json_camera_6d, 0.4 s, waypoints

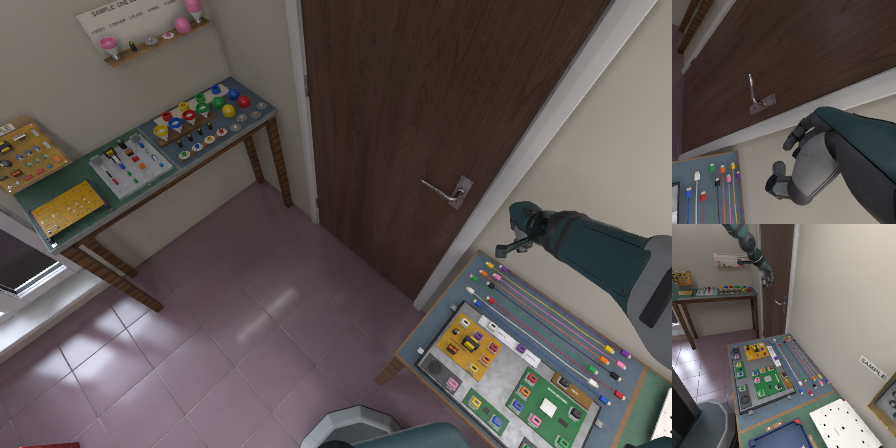R 407 28 723, 27 52 81, 8 -85 52, 10, tips 17 29 107, 17 65 108, 6 43 75. Base. Head 77 58. Camera 1008, 0 -52 -85
{"arm": {"position": [0.407, 0.028, 0.723], "rotation": [-0.960, 0.078, 0.270, 0.076, -0.853, 0.517], "gripper": 0.010, "thumb": [0.017, 0.029, 0.107], "index": [0.017, 0.065, 0.108], "middle": [0.006, 0.043, 0.075]}, "base": [0.000, 0.000, 0.000], "head": [1.350, 1.019]}

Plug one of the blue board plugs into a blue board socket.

{"arm": {"position": [0.405, 0.028, 0.723], "rotation": [-0.960, 0.079, 0.270, 0.075, -0.853, 0.516], "gripper": 0.010, "thumb": [0.017, 0.029, 0.107], "index": [0.017, 0.065, 0.108], "middle": [0.006, 0.043, 0.075]}, "base": [-0.001, 0.000, -0.053], "head": [1.348, 1.019]}
